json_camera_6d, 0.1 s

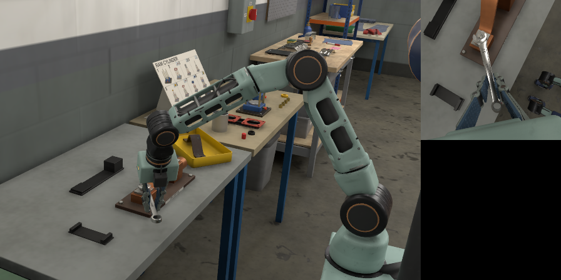R -159 175 1256, -17 72 67, 95 -6 30, 16. Base. Camera 704, 7 -93 -37
{"arm": {"position": [-0.159, 0.175, 1.256], "rotation": [-0.251, -0.692, 0.677, 0.953, -0.055, 0.297], "gripper": 0.016}, "base": [0.000, 0.000, 0.000]}

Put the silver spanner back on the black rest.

{"arm": {"position": [-0.155, 0.175, 1.253], "rotation": [-0.268, -0.693, 0.669, 0.947, -0.062, 0.315], "gripper": 0.000}, "base": [0.000, 0.000, 0.000]}
